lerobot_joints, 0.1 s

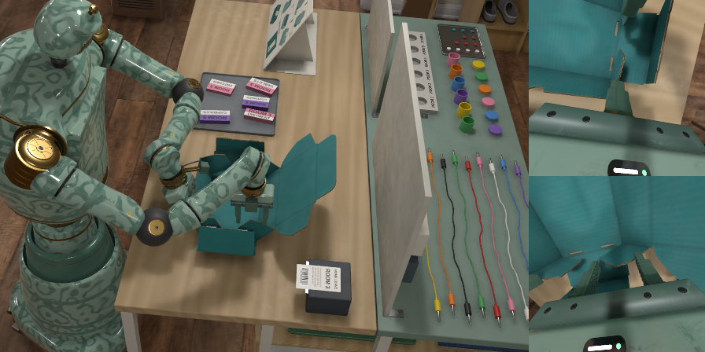R joints 69 12 -52 72 97 -132 2, 579 -103 95, 3 -1 -100, 100 1 3, 60. L joints 74 -1 -87 101 78 -116 134, 425 -102 92, 42 -12 -90, -5 -99 11, 0. Torso joints 287. Base. Camera 611 -1272 1476, 0 70 -72, 100 7 6
{"right_j1.pos": 68.7, "right_j2.pos": 11.6, "right_j3.pos": -51.8, "right_j4.pos": 71.7, "right_j5.pos": 97.2, "right_j6.pos": -132.2, "right_j7.pos": 1.8, "right_grip.pos": 55, "left_j1.pos": 74.0, "left_j2.pos": -0.7, "left_j3.pos": -87.4, "left_j4.pos": 101.3, "left_j5.pos": 78.1, "left_j6.pos": -115.5, "left_j7.pos": 134.1, "left_grip.pos": 0, "t1.pos": 287.4, "forward.pos": 0.0, "left.pos": 0.0, "turn_left.pos": 0.0}

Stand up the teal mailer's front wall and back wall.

{"right_j1.pos": 67.5, "right_j2.pos": 13.4, "right_j3.pos": -53.1, "right_j4.pos": 75.9, "right_j5.pos": 101.1, "right_j6.pos": -134.2, "right_j7.pos": 6.0, "right_grip.pos": 48, "left_j1.pos": 73.5, "left_j2.pos": -0.5, "left_j3.pos": -89.9, "left_j4.pos": 99.8, "left_j5.pos": 68.7, "left_j6.pos": -113.1, "left_j7.pos": 132.3, "left_grip.pos": 0, "t1.pos": 286.8, "forward.pos": 0.2, "left.pos": 0.0, "turn_left.pos": 0.0}
